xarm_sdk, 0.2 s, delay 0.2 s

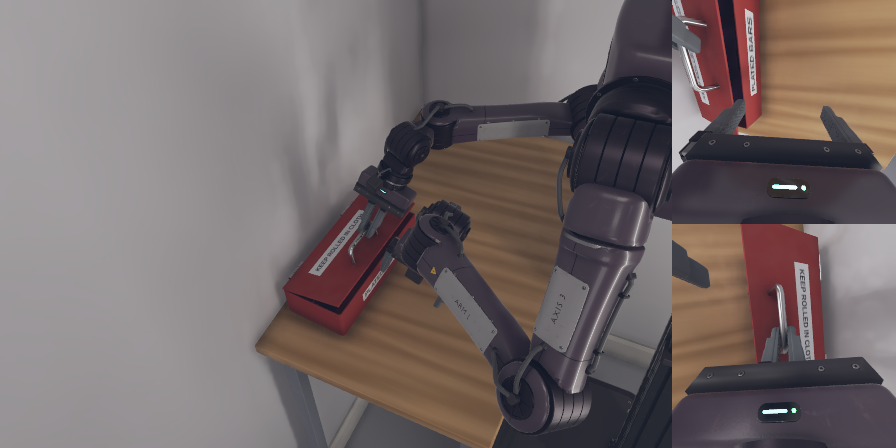R 526 65 135, 30 40 -87, 95 -6 30, 10. L 386 147 128, 33 -2 -94, -94 6 -33, 110. Base. Camera 29 834 1130, 41 -55 -73, -86 -49 -11
right.set_servo_cartesian([526.5, 64.6, 134.9, 161.1, -23.4, 94.1])
right.set_gripper_position(77)
left.set_servo_cartesian([385.9, 147.2, 127.6, -160.8, -0.1, -93.6])
left.set_gripper_position(850)
base.move(0.0, 0.0, 0.0)

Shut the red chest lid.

right.set_servo_cartesian([518.9, 65.6, 120.1, 162.6, -24.2, 93.2])
right.set_gripper_position(0)
left.set_servo_cartesian([386.0, 147.2, 127.5, -160.9, 0.0, -93.7])
base.move(-0.1, 0.0, 0.0)
